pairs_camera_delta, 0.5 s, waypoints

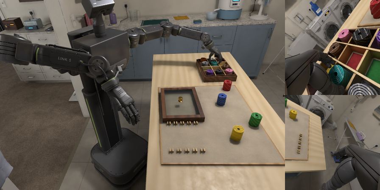R -54 71 682, 6 81 59, 75 35 -56, 81, tips 13 -10 103, 18 89 104, 3 90 105, -11 90 102, -24 88 86. L 548 -253 1397, 7 81 58, -91 -20 37, 55, tips 13 -6 104, 20 -73 105, 6 -73 106, -9 -34 52, -19 -34 47. Base. Camera 723, -7 -81 -59

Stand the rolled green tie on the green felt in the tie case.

R: position x=+0 y=+0 z=+0 | L: position x=+27 y=+12 z=-94 rotation rx=-0.6 ry=-8.0 rz=-5.6 grip=+1 thumb thumb_x=+0 thumb_y=+0 thumb_z=+0 index index_x=+0 index_y=-1 index_z=+0 middle middle_x=+0 middle_y=+0 middle_z=+0 ring ring_x=+0 ring_y=+0 ring_z=+2 little little_x=+0 little_y=+0 little_z=+2 | base forward=+0 left=+0 turn_left=+0.0
